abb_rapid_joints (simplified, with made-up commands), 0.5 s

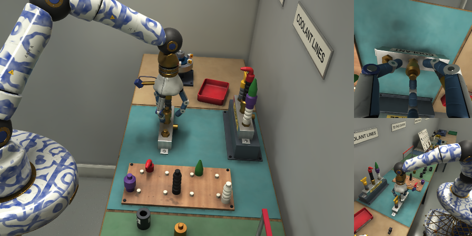R joints -70 40 -40 90 28 60 -52, 434 343 73, 0 -1 -100, 26 96 0, 51, tips 0 -34 146, 28 16 146, -29 17 146. Torso joints 521. Base. Camera 573 -573 760, -9 79 -61, 99 15 4
MoveAbsJ [-69.7,40.2,-39.6,90.0,27.9,60.0,-52.2], v10, fine, tool0;
g_MoveTo 50.6;
Set_thumb [0.0,-34.1,145.7];
Set_index [28.3,16.1,145.7];
Set_middle [-28.8,16.6,145.6];
Set_torso [521.3];
Set_base [0.0,0.0,0.0];

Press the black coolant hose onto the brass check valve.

MoveAbsJ [-68.4,35.5,-41.1,91.3,24.9,62.8,-53.7], v100, fine, tool0;
g_MoveTo 36.9;
Set_thumb [0.0,-27.2,144.4];
Set_index [19.0,11.1,143.4];
Set_middle [-19.2,11.4,143.3];
Set_base [-0.1,-0.1,0.0];
